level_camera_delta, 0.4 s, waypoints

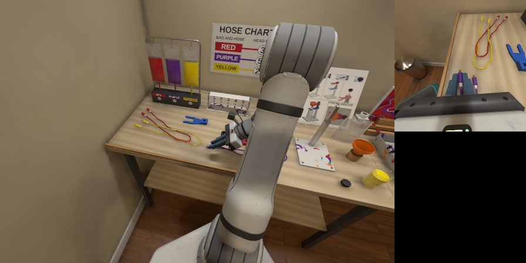R 72 570 501, -76 65 7, 10 0 100, 12. Base. Camera 649, 0 70 71, 100 0 0

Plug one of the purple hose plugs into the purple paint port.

R542390500500500500488 B500500500
